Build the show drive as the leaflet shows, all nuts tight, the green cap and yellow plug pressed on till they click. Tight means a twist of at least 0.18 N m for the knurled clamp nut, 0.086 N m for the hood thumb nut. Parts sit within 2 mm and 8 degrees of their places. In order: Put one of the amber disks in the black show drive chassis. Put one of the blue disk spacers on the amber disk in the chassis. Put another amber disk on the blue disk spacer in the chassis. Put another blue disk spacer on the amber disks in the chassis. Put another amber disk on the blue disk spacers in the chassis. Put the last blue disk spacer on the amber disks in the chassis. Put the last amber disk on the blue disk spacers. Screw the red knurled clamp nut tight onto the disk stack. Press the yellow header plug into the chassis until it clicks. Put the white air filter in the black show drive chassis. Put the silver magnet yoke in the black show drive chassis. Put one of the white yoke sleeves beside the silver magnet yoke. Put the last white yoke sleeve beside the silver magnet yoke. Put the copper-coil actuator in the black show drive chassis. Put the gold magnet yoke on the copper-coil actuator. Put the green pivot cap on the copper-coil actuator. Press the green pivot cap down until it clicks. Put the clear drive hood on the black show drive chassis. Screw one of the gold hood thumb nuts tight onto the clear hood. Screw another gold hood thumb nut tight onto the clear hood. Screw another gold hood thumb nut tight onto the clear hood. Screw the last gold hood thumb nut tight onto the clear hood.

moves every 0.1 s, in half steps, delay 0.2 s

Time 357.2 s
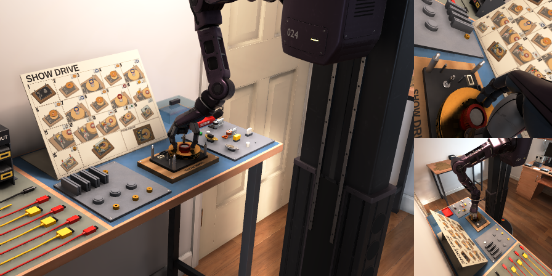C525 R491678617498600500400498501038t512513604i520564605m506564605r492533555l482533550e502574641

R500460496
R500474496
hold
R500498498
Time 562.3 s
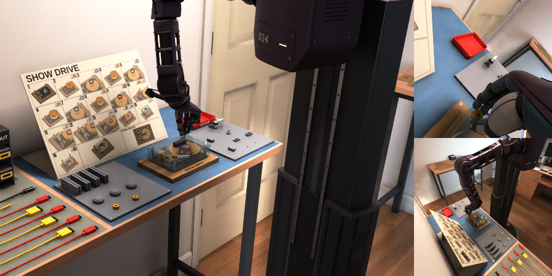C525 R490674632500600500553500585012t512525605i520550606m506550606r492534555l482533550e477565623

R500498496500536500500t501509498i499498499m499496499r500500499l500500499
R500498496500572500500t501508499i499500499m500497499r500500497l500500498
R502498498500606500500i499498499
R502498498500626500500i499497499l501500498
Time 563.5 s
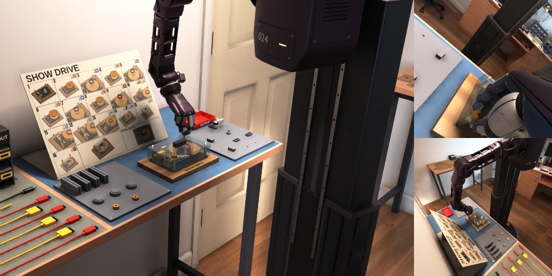C525 R491674632500600500552500415009t512527605i520549606m505549605r492534549l482534545e482568627

R500500496500630502500t502507498i499495499r499501499e522508510
R500500496500628502500
R498498496500628500500
R498498498500628500500
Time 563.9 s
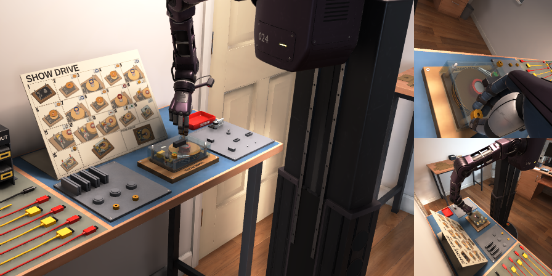C525 R490674632500600500478500403009t512527605i520549606m505549605r492535548l482534544e486570629

R498498498500628500500
R498500498500628502500
R498500498502628502500
R498500500502630500500
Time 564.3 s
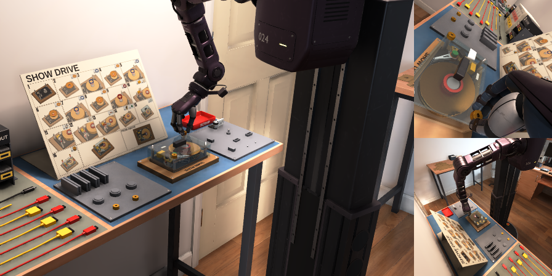C525 R490674632500600499406500466009t512526605i520548606m505548605r491535548l482534544e489569630

R500498500500618500500
R500498498500578500500
R500498498502534500500
Ri499497498m501498499
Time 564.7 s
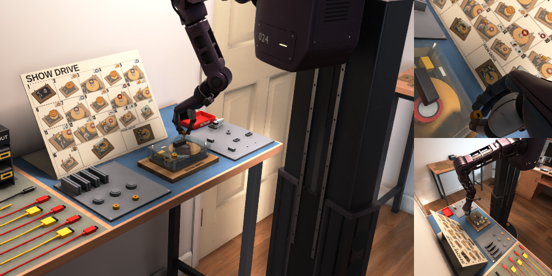C525 R490674632500600499408500538009t512526605i520548606m505548605r491535548l482534544e489569630

Rt502506498r500500501
Rm500498500l500500501
hold
Rr500500501
R498498498
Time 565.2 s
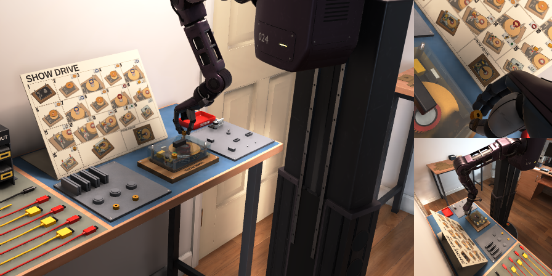C525 R490674632500600500410500544010t512526604i520548605m506549605r491535549l482534544e488569630

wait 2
R498498498500498500500t501503500i500499500m500499500
R498498498500494500500t500501500i500501500m500501500
R498498498500482500500t500498500i500502500m500503500e494502496
R500498498500464500500t500497500i500505500m500505500
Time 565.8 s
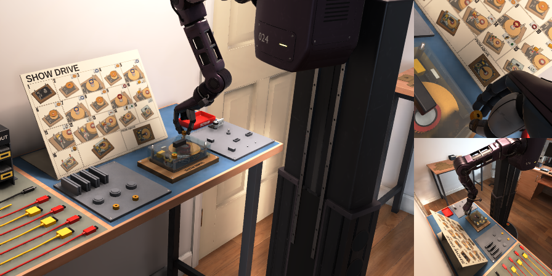C525 R490674632500600500410500544010t512525605i520548605m505548606r491535550l482534545e488569630

R498500496500428500500t500496500m500505500
R500500496500394500500m500503500
R502500496500374500500t500500499i500503500m500504500r500500501l500500501
R502498498500374498500t501502500m500502500r500500502
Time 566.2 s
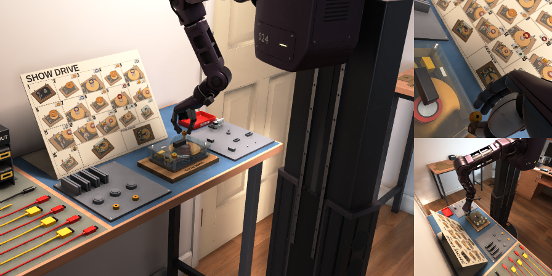C525 R490674632500600500402500519018t512522605i520552605m505553606r491535550l482534545e488569630

R502498496500374498500t501502500i500502500l500500502
R502498496500374500500r500500502
R502498494500370500500
R502500496500372498500r500500502l500500501
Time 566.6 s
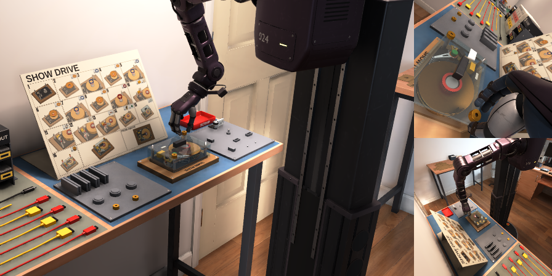C525 R490674632500600500422500437021t512522605i520555605m505556606r491535551l481534546e488569630

R502498496500372498500l500500501
R502498496500372498500
R502498496500372498500r500500501l501500501
R502498496500372498500
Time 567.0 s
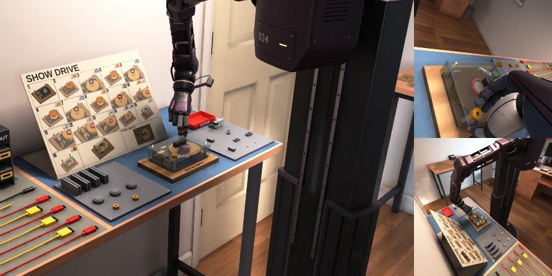C525 R490674632500600500512500401020t512523605i520556605m505556606r491535553l481534548e484569628

R502498496500372498500r500499501
R500498496500372500500l500499501
R500500496500372500500e476484486
R500498496500372498500r500499501
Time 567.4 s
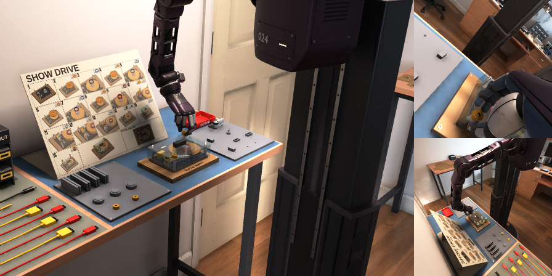C525 R491674633500600500578500438020t512523605i520556605m505556606r491535554l482534549e481567626

R500498494500372498500
R500498494500374498500
R500500494500372500500
R500500494500378500500
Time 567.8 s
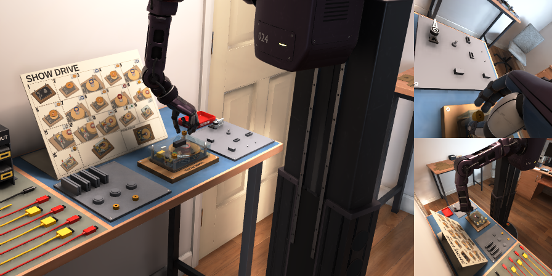C525 R490674633500600500595500532020t512523605i520556605m505556606r492534556l482533550e477564624

R500500494500420502500
hold
hold
hold
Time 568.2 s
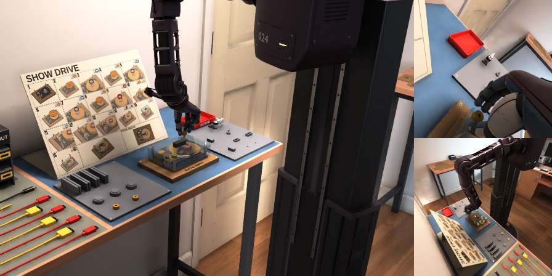C525 R490674633500600500555500584020t512523605i520556605m505556606r492533556l482533550e477565623

R500498496
Rt500506500i500495500m500494500
R502498496
Ri500495500m500494500
